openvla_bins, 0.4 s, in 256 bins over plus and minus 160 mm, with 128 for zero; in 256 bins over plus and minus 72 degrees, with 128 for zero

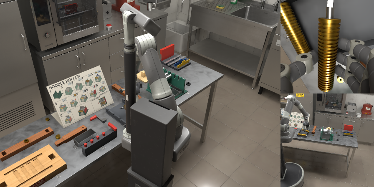R -44 72 1881, 3 84 55, -38 -50 78, 30, tips 0 -27 175, 30 26 177, 0 26 178, -30 26 178. Base. Camera 2115, 1 -81 -59

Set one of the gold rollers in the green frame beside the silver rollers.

164 91 145 137 160 165 25 128 128 128 128 128 128 128 128 128 128 128 128 128 128 128
